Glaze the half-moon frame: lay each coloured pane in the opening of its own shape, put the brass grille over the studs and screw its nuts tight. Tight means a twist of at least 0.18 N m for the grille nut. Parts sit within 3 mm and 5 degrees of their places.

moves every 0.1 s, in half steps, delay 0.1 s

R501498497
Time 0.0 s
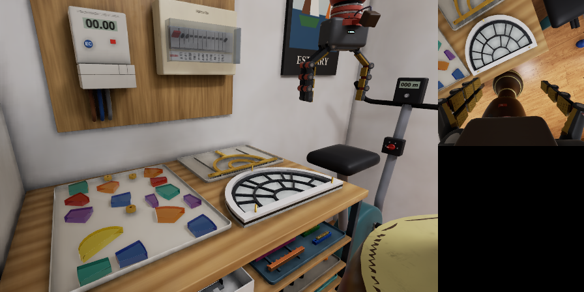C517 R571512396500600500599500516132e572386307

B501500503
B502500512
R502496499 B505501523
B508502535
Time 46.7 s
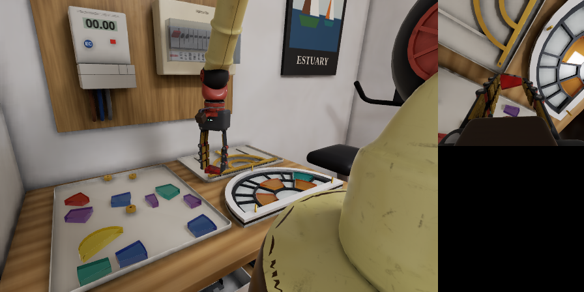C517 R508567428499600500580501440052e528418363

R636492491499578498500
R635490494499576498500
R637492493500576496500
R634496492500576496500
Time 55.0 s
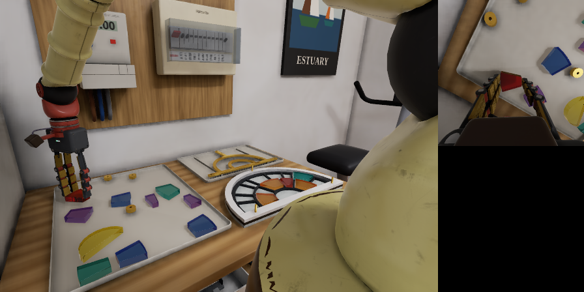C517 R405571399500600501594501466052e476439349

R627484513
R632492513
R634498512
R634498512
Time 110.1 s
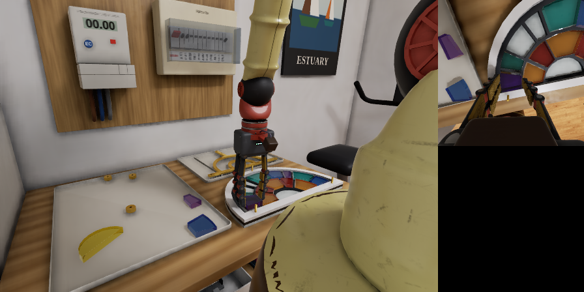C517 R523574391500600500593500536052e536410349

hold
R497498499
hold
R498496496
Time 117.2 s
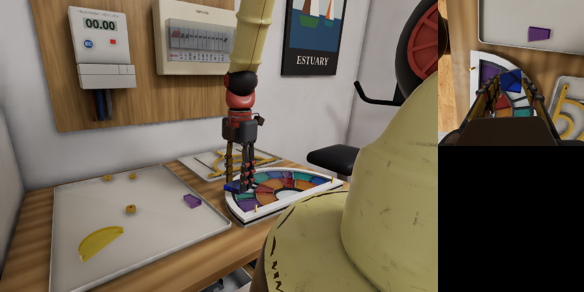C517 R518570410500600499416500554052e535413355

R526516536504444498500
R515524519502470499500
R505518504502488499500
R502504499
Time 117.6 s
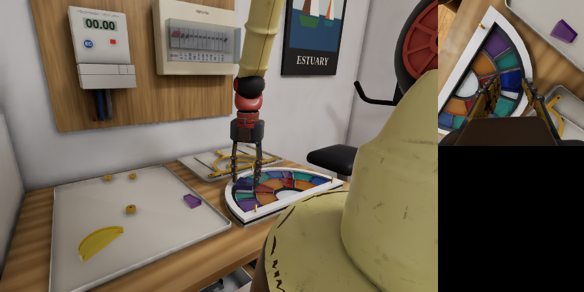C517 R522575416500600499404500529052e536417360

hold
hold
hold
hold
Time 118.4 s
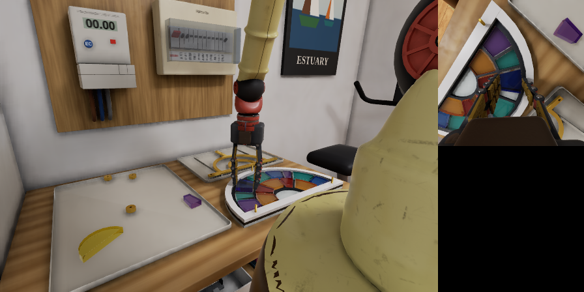C517 R522575416500600500404501528052e536417361

R501504497
hold
hold
R501498497501500502515
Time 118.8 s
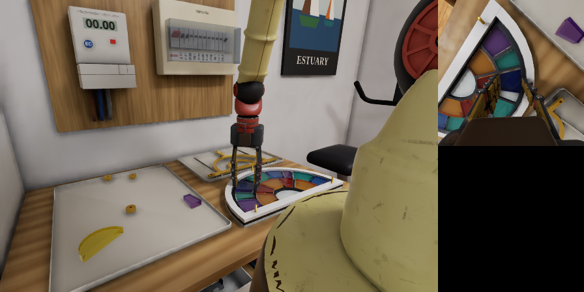C517 R522576416501600500404501528052e535418361

R501498497501500502506
hold
hold
hold
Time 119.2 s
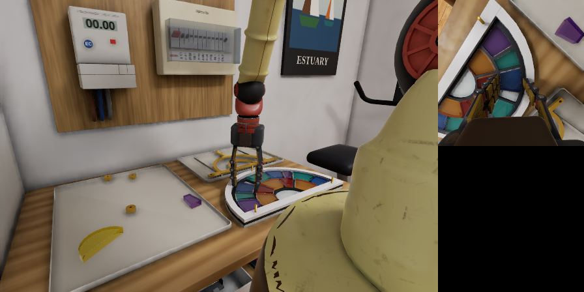C517 R522576416500600500404500528067e536418361

hold
hold
hold
R492492493500504500500
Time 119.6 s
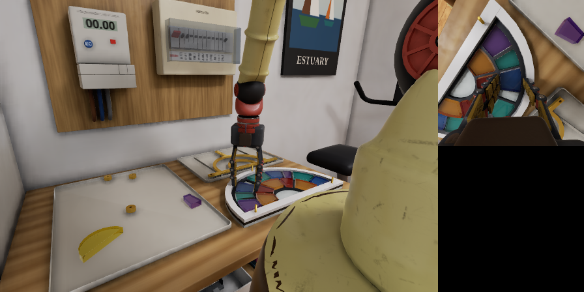C517 R522576416500600500404500528058e536418361

R477480487500510500500
R452476478500520500508
R423482466500532500500
R400492458500540500500
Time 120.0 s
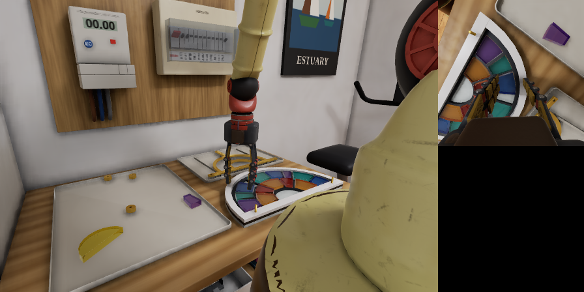C517 R510573411500600500410500544059e531415358

R390496455500544500500
R392498456500546500500
R398498457500544500500
R415502464499536503500
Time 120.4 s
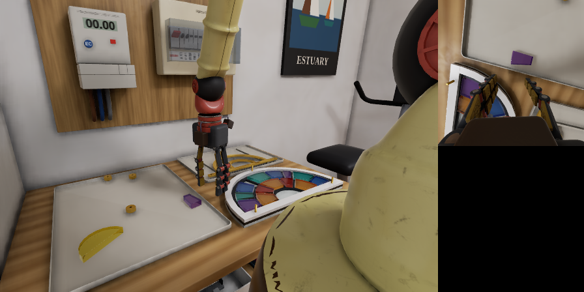C517 R490573403502600500426501568067e518416353

R440506473499526503500
R467508486499514503500
R488502495
R499498498
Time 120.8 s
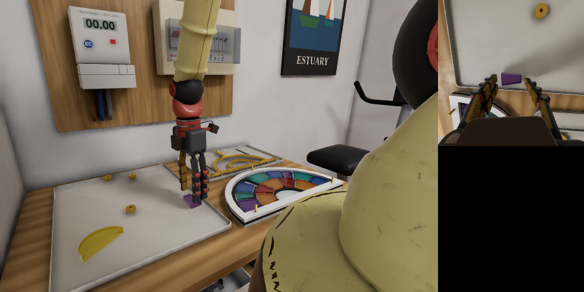C517 R481575399501600500435501576067e513417352

hold
hold
R501512497
R499522498500502500481
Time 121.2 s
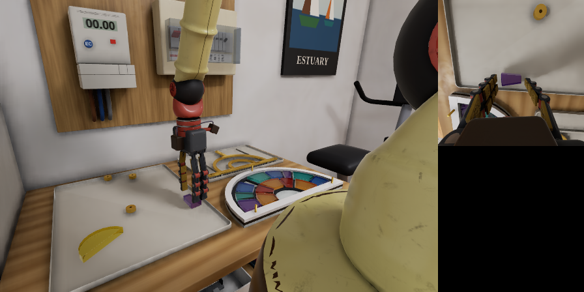C517 R482577399500600500435500576067e513418352

R501518497
hold
hold
hold
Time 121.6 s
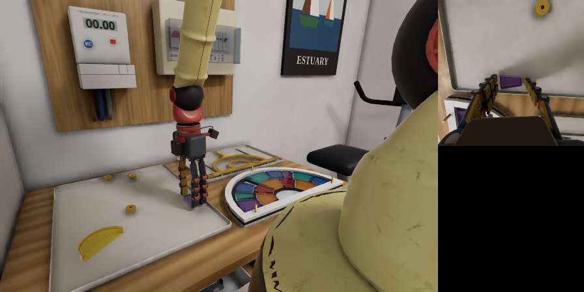C517 R481578399500600500436501577059e513419353

hold
hold
hold
R502494499
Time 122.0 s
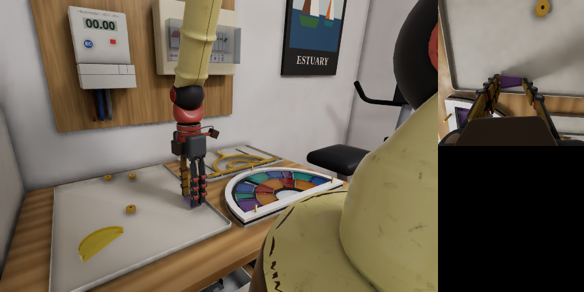C517 R482578399500600500436500577052e513419353

R504472500501506502500
R512448505501518502500
R528448514500548500500
R544466522499578498500
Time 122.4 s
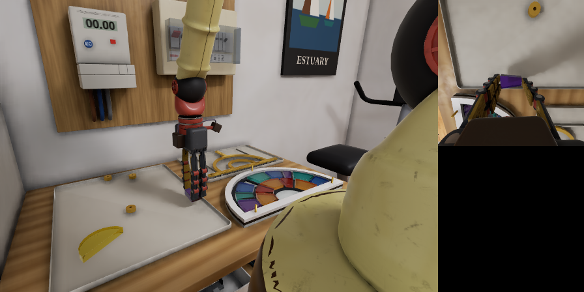C517 R484571401500600500449500586052e517415350

R555482530500596500500
R556490533500600500500
R557492531500602500500
R557490531499602498500
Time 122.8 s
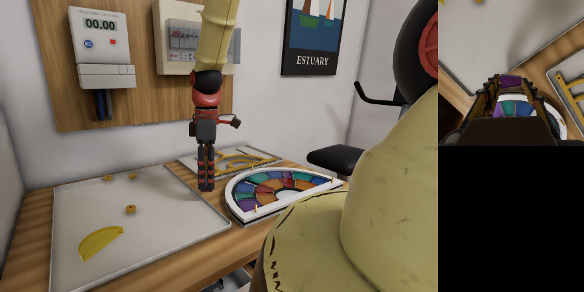C517 R495569408499600500518500598052e523414353

R557490531499602498500
R557492531502602499500
R556492529502602499500
R556490529502602499500
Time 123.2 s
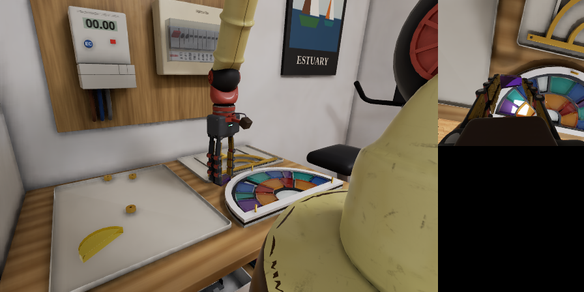C517 R509567415500600500585500553052e529413356

R555490530500602500500
R555490530499602498500
R555492530499600498500
R555494530502596499500
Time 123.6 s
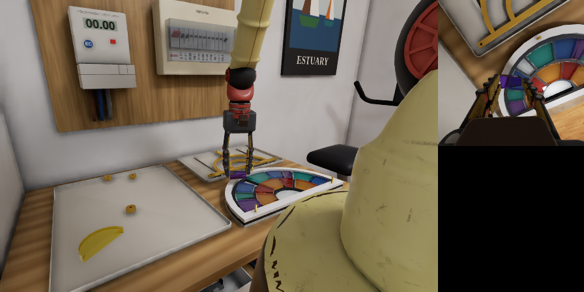C517 R520567422500600499599500483052e535414359

R549508524502588499500
R540522519502574499500
R524534510500544500500
R509536504502518499500
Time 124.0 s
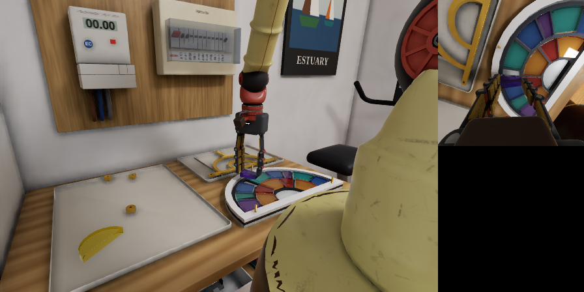C517 R527571426500600500583500444052e539418364

R503524496
hold
hold
hold
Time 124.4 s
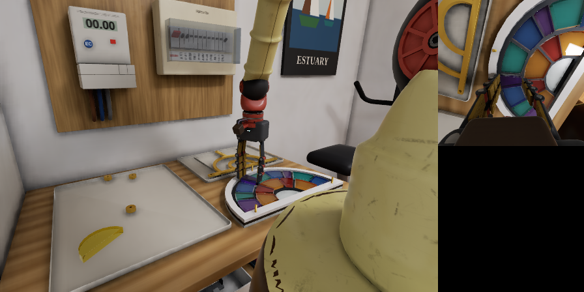C517 R527574426500600500582500442052e539420365

hold
hold
R499500498498502501500
R499502498
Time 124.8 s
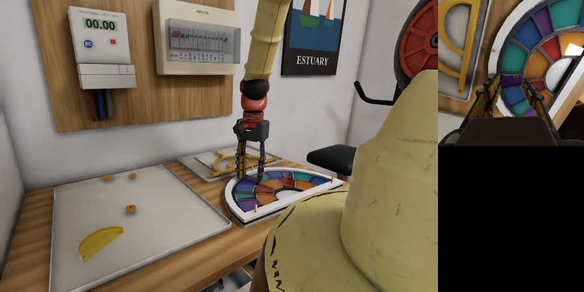C517 R527575426500600499581500442052e539420366

R501504497
R501504497
R501502497
hold
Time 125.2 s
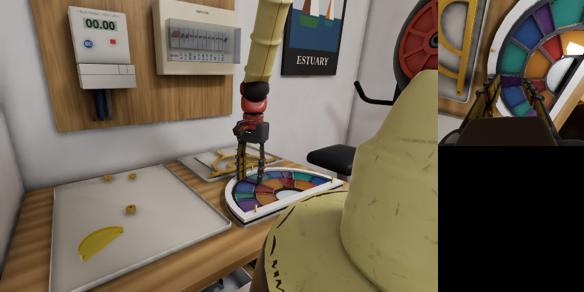C517 R527576426500600499581499442052e539421367

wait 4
R500496496
hold
hold
hold
R499496498500500500515
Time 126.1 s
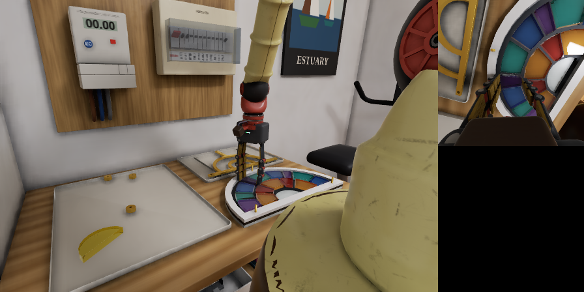C517 R527576426500600499581500442052e539421366

R499496498500500500507
hold
hold
hold
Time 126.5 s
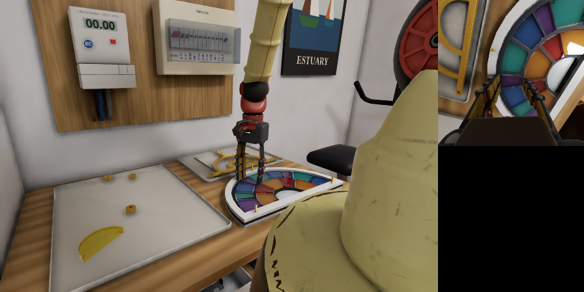C517 R527576426500600499581500442060e539421367

R501498497
R497486495
R490462490
R467454472501498502500
